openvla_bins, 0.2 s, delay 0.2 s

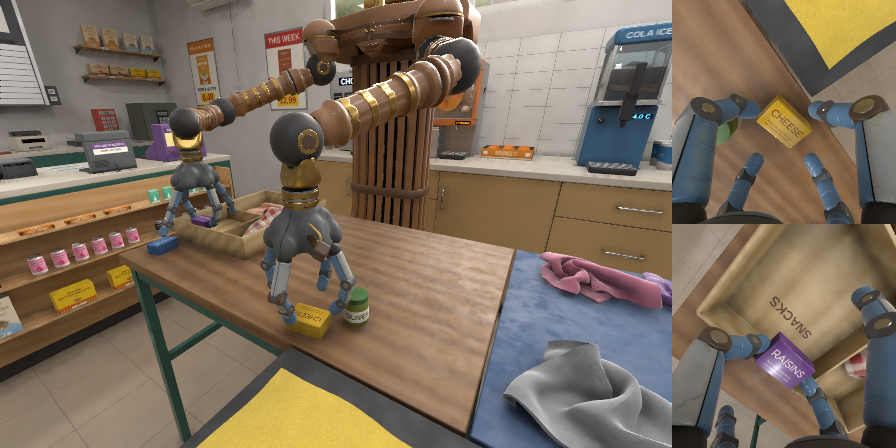R -410 -14 936, 2 93 36, 86 17 -48, 60, tips 0 -38 178, 115 0 177, 0 42 179, -127 0 172. L -53 136 561, 2 93 36, -43 33 -84, 91, tips 0 55 179, 55 0 179, 0 -55 179, -55 0 179. Base. Camera 391, -2 -93 -36

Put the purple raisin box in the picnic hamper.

128 137 131 128 128 128 59 128 128 128 128 128 128 128 128 128 128 128 128 128 136 131 128 128 128 118 128 128 128 128 128 128 128 128 128 128 128 128 128 128 128
